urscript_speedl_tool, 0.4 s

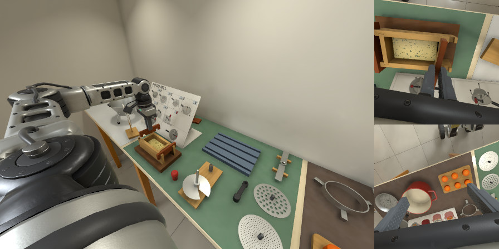R 395 72 -165, 0 100 0, -67 0 74, 110. L -191 365 518, 0 100 0, -67 0 74, 9. Base. Head 48 34. Camera 504, 0 56 83, 100 0 0

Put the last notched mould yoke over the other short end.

speedl(in_tool([0.000, 0.000, 0.000, 0.00, 0.00, 0.00]), a=5) # right
rq_move(0) # right
speedl(in_tool([0.037, 0.050, 0.015, -0.01, 0.01, -0.28]), a=5) # left
rq_move(255) # left
set_base([0.000, 0.000, 0.000])
set_head([0.00, 0.00])
